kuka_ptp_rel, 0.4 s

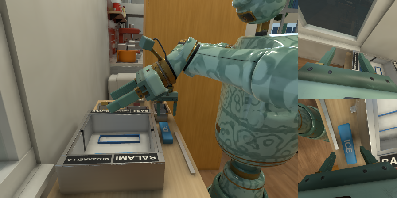R joints 105 48 -123 123 104 -66 -9, 373 -179 131, -3 17 -99, 99 16 0, 76. L joints 120 72 -106 135 68 -90 109, 508 320 384, 85 17 -50, 20 -98 1, 72. Torso joints 361. Base. Camera 388 729 541, 9 -94 -34, -99 -10 2

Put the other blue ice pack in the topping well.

R: PTP_REL {A1 -10.32, A2 -3.34, A3 -1.96, A4 -7.35, A5 -10.08, A6 7.84, A7 -2.40}
R: GRIP(68.3)
L: PTP_REL {A1 -0.17, A2 0.05, A3 -0.11, A4 0.05, A5 -0.27, A6 0.09, A7 0.08}
SET_torso({t1 1.2})
